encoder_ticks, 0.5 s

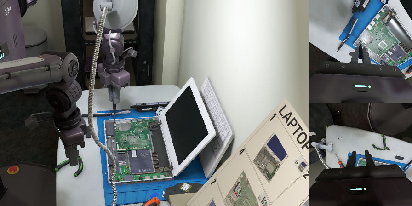R joints 115 43 -120 128 -69 7 -48, 365 -161 150, 0 0 -100, -64 77 0, 26. L joints 114 42 -127 122 -63 4 -139, 387 170 118, 0 0 -100, 82 -58 0, 11. Torso joints 558. Base. Camera 718 -893 916, -14 79 -59, 98 21 4
3359,2534,682,3502,1259,2127,1496,26,3345,2522,602,3440,1329,2098,463,11,558,0,0,2048

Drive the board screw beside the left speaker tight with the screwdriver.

3357,2534,681,3501,1260,2126,1496,26,3321,2539,642,3443,1296,2088,808,0,559,0,0,2048
